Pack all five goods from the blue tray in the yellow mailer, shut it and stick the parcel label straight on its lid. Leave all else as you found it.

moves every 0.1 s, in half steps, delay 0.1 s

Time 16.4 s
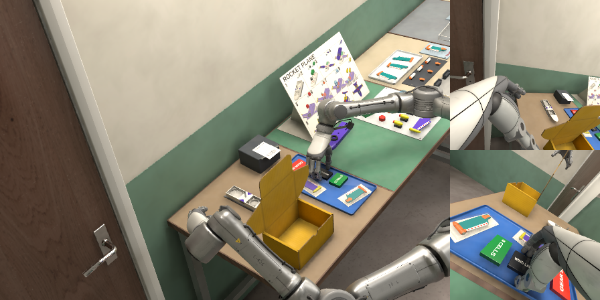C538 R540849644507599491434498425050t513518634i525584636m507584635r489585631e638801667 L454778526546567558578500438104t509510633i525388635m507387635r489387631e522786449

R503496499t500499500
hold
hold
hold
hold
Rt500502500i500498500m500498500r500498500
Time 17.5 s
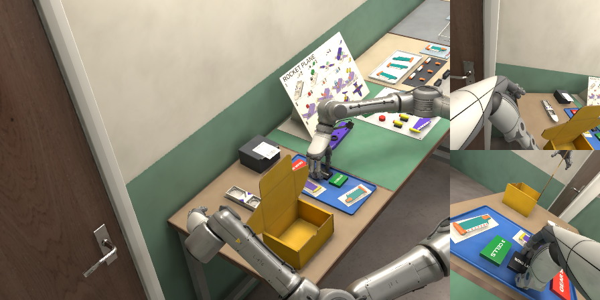C538 R540849643507599491434498425039t514523634i525577636m507578635r489579631e638801667 L454778526546567558578500438104t509510633i525388635m507387635r489387631e522786449

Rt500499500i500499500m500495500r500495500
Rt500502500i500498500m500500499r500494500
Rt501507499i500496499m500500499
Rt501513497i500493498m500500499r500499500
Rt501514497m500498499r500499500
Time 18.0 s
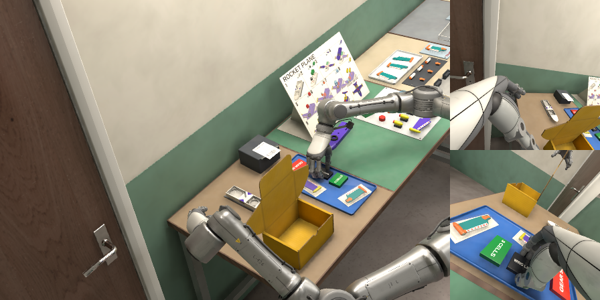C538 R540849643507599491434498425037t514522634i525575636m507576635r489574632e638801667 L454778526546567558578500438104t509510633i525388635m507387635r489387631e522786449

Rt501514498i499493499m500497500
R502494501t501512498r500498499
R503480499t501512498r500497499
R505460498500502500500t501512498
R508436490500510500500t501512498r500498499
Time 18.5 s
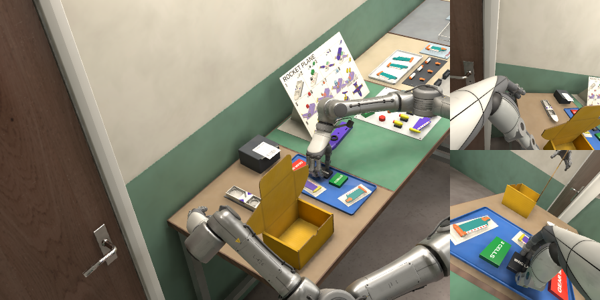C538 R540845643507599491433498425032t515526634i524573636m507575635r489574631e638799668 L454779526546567558578500438104t509510633i525388635m507387635r489387631e522786449

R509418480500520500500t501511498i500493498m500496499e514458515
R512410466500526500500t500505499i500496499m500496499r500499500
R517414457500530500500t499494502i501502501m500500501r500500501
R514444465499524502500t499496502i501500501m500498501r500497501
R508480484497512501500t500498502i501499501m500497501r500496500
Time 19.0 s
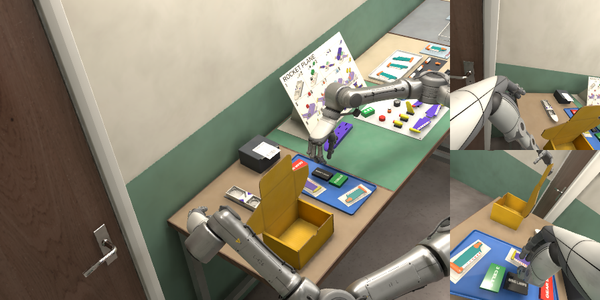C538 R542825635504599491419498442022t516532634i525568635m507571635r489572631e645788672 L454778526546567558578500438104t509510633i525388635m507387635r489387631e522786449

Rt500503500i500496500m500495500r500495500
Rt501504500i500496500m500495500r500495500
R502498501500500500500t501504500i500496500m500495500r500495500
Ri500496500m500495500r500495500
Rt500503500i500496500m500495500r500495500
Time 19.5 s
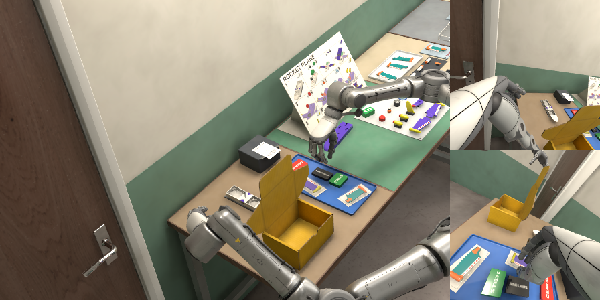C538 R542825634505599490418498443010t516537634i525562635m507564635r489564631e645788672 L454778526546567558578500438104t509510633i525388635m507387635r489387631e522786449

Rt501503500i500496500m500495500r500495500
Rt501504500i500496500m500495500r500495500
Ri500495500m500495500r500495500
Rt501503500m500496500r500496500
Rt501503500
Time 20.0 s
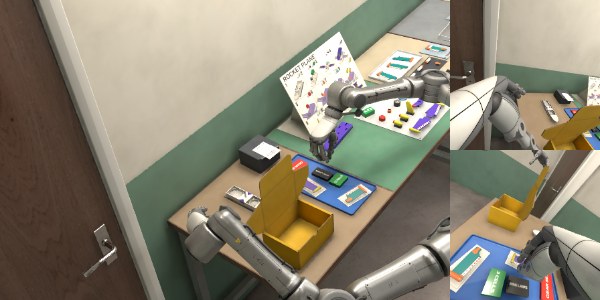C538 R542825635505599490418498443000t517541634i525556635m507556636r489557632e645788672 L454779526546567558578500438104t509510633i525388635m507387635r489387631e522786449

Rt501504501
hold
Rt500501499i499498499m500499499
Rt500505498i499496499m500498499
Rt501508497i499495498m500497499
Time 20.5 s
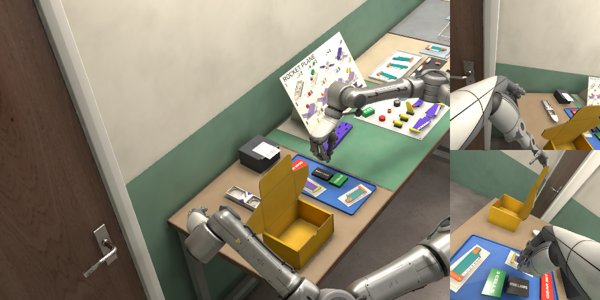C538 R542825635505599490418498443000t517543634i525555635m507555635r489556632e645788672 L454778526546567558578500438104t509510633i525388635m507387635r489387631e522786449

R501502504500496500500t501511496i499494498m500498499r500501500
R496514518500484500500t499499499i500505500m500508501r500509501
R492524529500474500500t497482500i501519501m501522502r500519501
R491530533499470502500t495472500i500527500m501524501r500524500
R493540527499472502500i500521500m500516499r500516499
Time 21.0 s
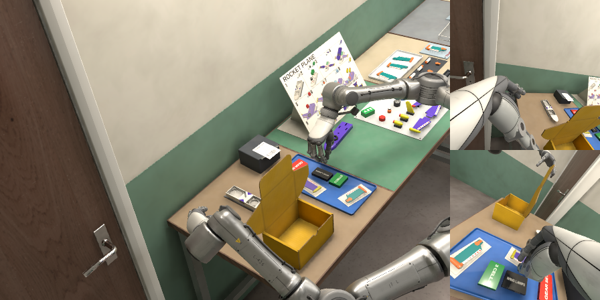C538 R540830640506599490428497430024t515531634i526570636m507572637r489573632e640791670 L454779526546567558578500438104t509510633i525388635m507387635r489387631e522786449

R498560518500484500500i499514499m499512499r500511499
R501566509r500506499
R503542503
Rr500502500
hold
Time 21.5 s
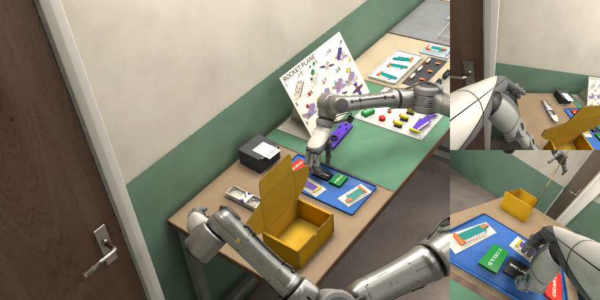C538 R540842642507599490433497425051t513517634i525584635m506584635r489584631e638797668 L454778526546567558578500438104t509510633i525388635m507387635r489387631e522786449

hold
R502522501
R502544501500498500500
R502544501
R502526501
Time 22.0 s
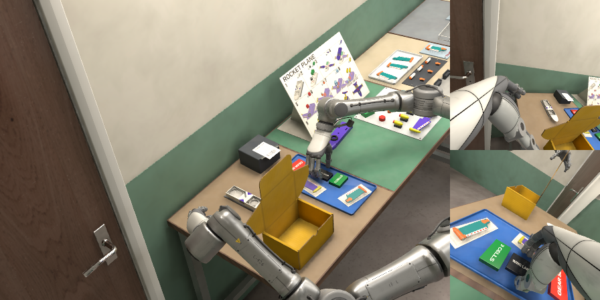C538 R540849642507599490434498425051t513517634i525584635m506584636r489585631e638801667 L454779526546567558578500438104t509510633i525388635m507387635r489387631e522786449

R503510499
Re498494499
Rm500501500
hold
R504502499
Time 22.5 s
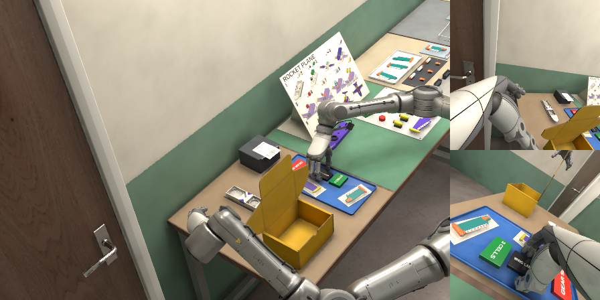C538 R540849642507599491434498425051t513517634i525584635m506584635r489585631e638800667 L454779526546567558578500438104t509510633i525388635m507387635r489387631e522786449

R504498499
R504496499t500501501
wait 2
R502496501
Rt500502500i500499500m500499500r500498500
Rt501505499i500495500m500495500r500495500
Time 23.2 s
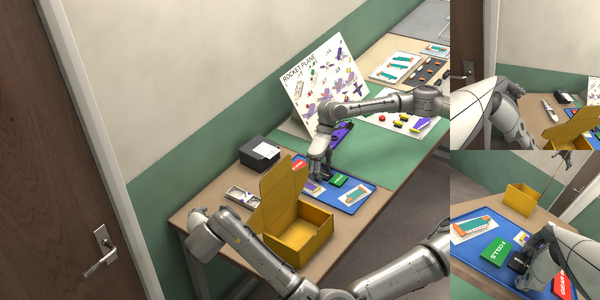C538 R540849642507599491434498425050t513518635i525584635m506584635r489584631e638800667 L454778526546567558578500438104t509510633i525388635m507387635r489387631e522786449

Rt501506499r500495500
Rt501505500i500495500m500495500r500495500
Ri500496500m500495500r500495500
Rt500503500i500496500m500495500r500495500
Rt500499500i500496500m500495500r500495500
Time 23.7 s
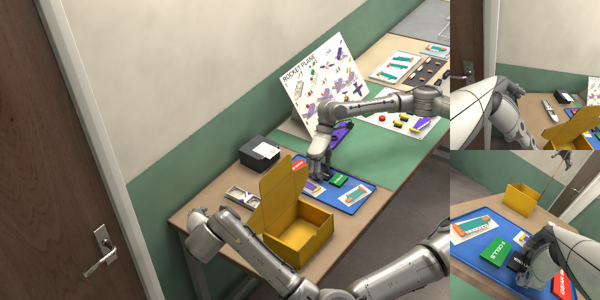C538 R540849642507599491434498425038t514523634i525578635m506577635r489577631e638800667 L454778526546567558578500438104t509510633i525388635m507387635r489387631e522786449

Rt500502500i499500500m500500499
Rt501508499i500499500r500499500
Rt501513497i500497499m500500499r500499500
Rt501514497i500495499m500497500
Rt501512498i499493499m500495500
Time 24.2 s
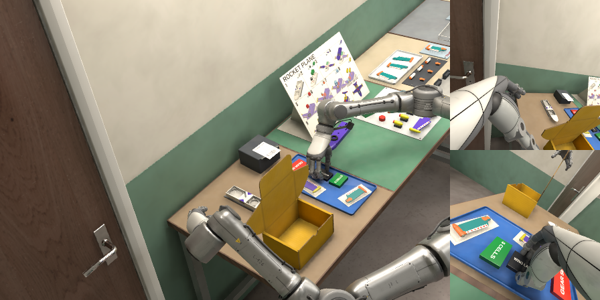C538 R540849642507599491434498425036t514525634i525577635m506577635r489576632e638800667 L454778526546567558578500438104t509510633i525388635m507387635r489387631e522786449

Rt501511498r500497499
Rt501511498m500496499
Rt501511498i500494499
Rt501511498
R503494499t501511498
R503486499t501512498
R504476499t501512498
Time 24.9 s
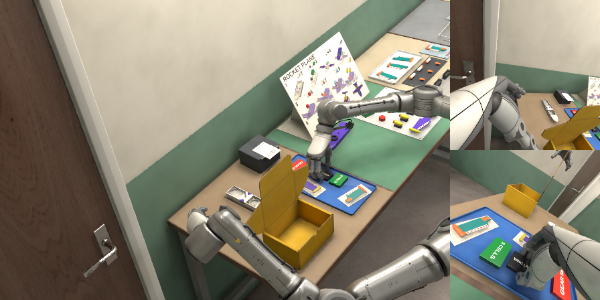C538 R540848642507599491434497425036t514525634i525576635m506576635r489575632e638799667 L454779526546567558578500438104t509510633i525388635m507387635r489387631e522786449

R504468499500502500500t501512498
R505444491500510500500t501512498
R509420480500520500500t501512498
R514408467499526502500t501512498
R517414457499530502500t501512498
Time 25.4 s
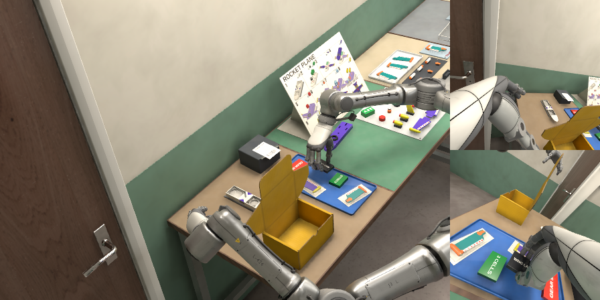C538 R541832638505599490425498434036t514525634i525576635m506576635r489575632e642792671 L454778526546567558578500438104t509510633i525388635m507387635r489387631e522786449

R517440457500532500500t501512498
R515466457500534500500t501512498
R516484455498536499500t501512498
R519490452498536499500t501512498
R520494448498536499500t501512498
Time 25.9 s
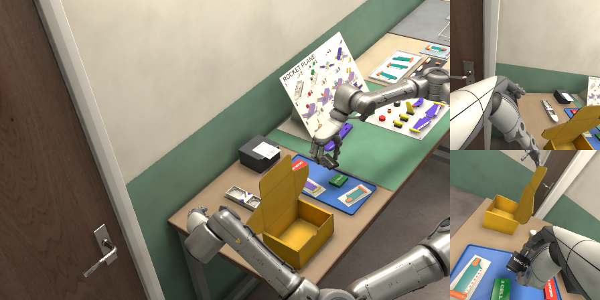C538 R545822626502599489408498461036t514525634i525576635m506576635r489575632e648788673 L454779526546567558578500438104t509510633i525388635m507387635r489387631e522786449

R519496445500536500500t501512498e498500499
R519496445500536500500t501512498
R516494446499536502500t501512497
R512496447497536501500t501512497
R508496448498534499500t501512498
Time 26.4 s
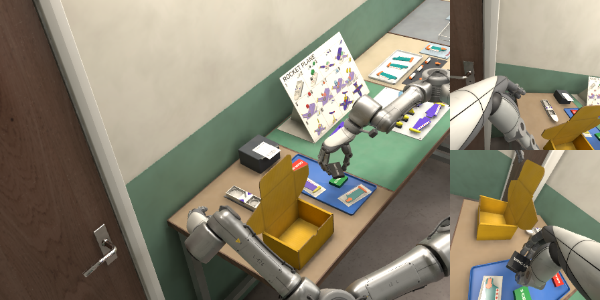C538 R549821611498599489400497494035t514525634i525576636m506576635r489575632e645789672 L454778526546567558578500438104t509510633i525388635m507387635r489387631e522786449

R502496450500534500500t501511498
R493496447500536500500t501511498
R477496433500536500500t501512498
R456496419500534500500t501512498
R440500418500530500500t501512498e391496424
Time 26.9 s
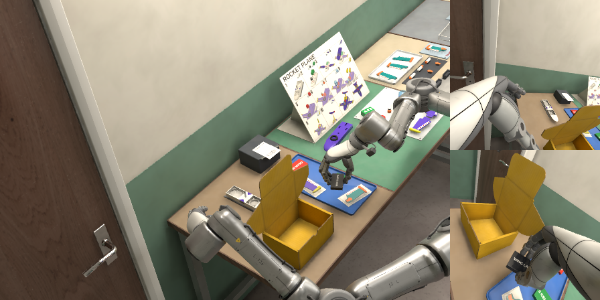C538 R543821595494599490404497526036t514525634i525576635m506576635r489575632e625792662 L454778526546567558578500438104t509510633i525388635m507387635r489387631e522786449

R431500423500530500500t501512498e397492418
R429500429500530500500t501512498e406492412
R429500429500528500500t501512498e411492403
R429500429501528503500t501512498e420494400
R427500428501530503500t501512498e427472399
